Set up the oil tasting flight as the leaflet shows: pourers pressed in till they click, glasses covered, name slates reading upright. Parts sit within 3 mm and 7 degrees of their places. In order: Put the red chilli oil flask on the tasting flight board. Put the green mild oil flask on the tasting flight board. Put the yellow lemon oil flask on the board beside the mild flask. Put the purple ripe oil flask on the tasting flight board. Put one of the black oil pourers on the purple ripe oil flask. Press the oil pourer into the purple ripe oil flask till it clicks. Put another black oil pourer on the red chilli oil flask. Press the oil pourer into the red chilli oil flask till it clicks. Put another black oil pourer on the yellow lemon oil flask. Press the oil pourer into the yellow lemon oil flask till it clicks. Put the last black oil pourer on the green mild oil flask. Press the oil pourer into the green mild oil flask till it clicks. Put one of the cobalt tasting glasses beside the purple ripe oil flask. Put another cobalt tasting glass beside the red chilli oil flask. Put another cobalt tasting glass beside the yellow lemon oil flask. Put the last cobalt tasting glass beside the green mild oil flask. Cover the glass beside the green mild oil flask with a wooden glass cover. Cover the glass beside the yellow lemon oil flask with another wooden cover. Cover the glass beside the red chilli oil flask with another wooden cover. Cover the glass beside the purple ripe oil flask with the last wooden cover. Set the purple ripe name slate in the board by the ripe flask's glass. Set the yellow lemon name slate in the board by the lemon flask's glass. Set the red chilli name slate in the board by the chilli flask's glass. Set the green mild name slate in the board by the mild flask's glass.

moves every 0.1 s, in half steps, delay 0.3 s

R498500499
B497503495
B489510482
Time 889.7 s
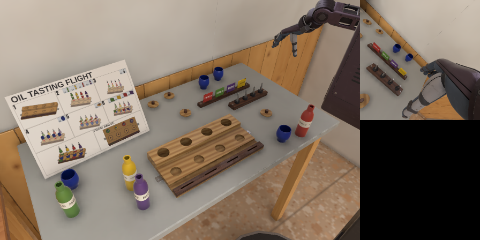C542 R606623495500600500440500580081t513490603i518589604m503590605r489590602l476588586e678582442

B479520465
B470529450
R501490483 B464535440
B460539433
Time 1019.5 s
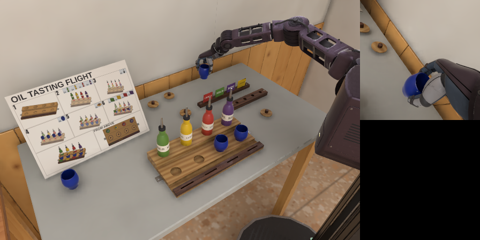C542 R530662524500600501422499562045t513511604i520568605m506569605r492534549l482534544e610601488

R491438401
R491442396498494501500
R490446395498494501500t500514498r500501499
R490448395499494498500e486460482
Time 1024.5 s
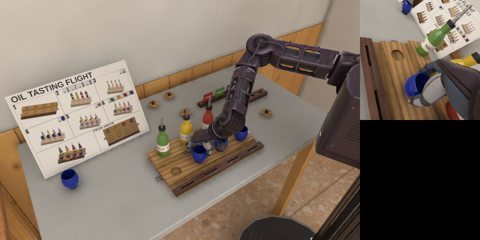C542 R518679407502600499408502538045t512510605i520568606m505568605r492536547l482535543e567602451

R501456497i500509500m500509500r500498505l501498502
R501438497t500494500i500505500r500499504l500498504
R501420497r500498504l500499503e511440503
R501408497501500502500r500499504l500500502
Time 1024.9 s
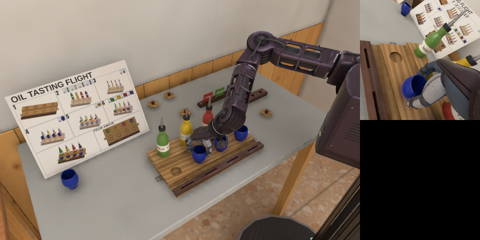C542 R518675407502600499408502538060t513503605i520576606m505575605r492536547l482535543e567600452

R501402497502500504500l500501503
R504406498r500501503e521432501
R504416498501500502500m501500500r500500502l500500503e522424491
R501448497e515446490
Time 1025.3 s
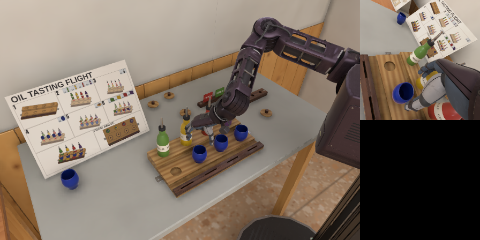C542 R518659407501600500408501538067t513499605i520579606m505579605r492533553l482533547e570589453

hold
R499498498
hold
hold
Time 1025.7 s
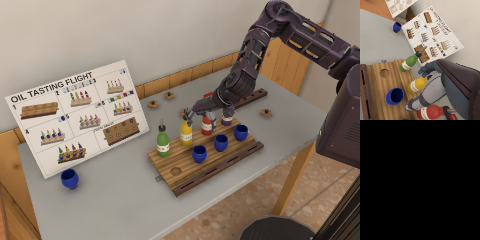C542 R518645407500600500408500538067t513499605i520579606m506579605r492533555l482533550e574576452

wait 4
B502502501
B507508504
R499502498 B515516508
B523525512
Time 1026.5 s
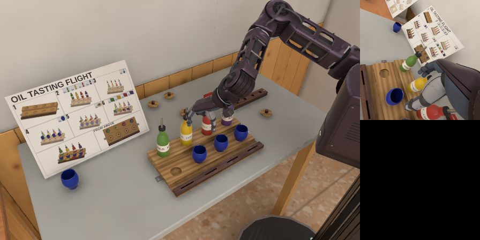C542 R518645407500600500408500538067t513499605i520579606m506579605r492533555l482533550e574576452

B531533516
B536539520
B540544522
B544548524
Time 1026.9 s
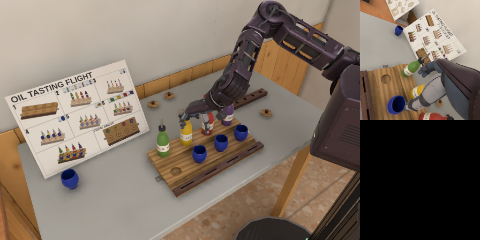C542 R511645402499600500407499536067t513499605i520579606m506579605r492533555l482533550e564576448

B546549524
B546550525
B544548524
B541545522
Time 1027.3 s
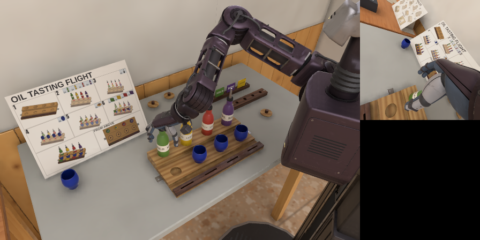C542 R485645387500600500405500530067t513499605i520579606m506579605r492533555l482533550e536576437

B537540520
B532535517
B525528514
B517519510
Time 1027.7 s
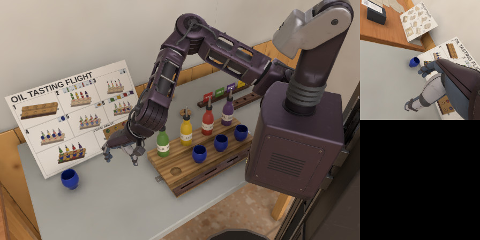C542 R457646369500600500403500523067t513499605i520579606m506579605r492533555l482533550e505576422

B510510505
hold
hold
hold
